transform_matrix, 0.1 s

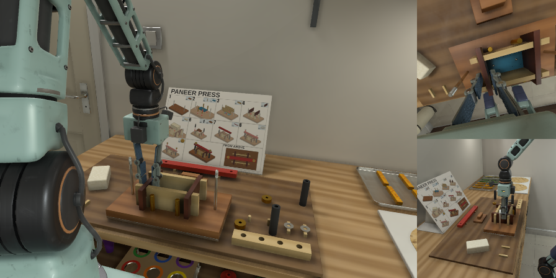R 418 53 100, 0 0 -100, 0 -100 0, 24. Base. Camera -159 -254 466, 91 23 -35, 26 -97 3
matrix: 1.000 -0.002 -0.001 0.418 -0.002 -1.000 0.004 0.053 -0.001 -0.004 -1.000 0.100; gripper: 0.024
base: 0.000 0.000 0.000

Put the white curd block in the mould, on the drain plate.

matrix: 1.000 -0.002 0.000 0.418 -0.002 -1.000 0.004 0.053 0.000 -0.004 -1.000 0.104
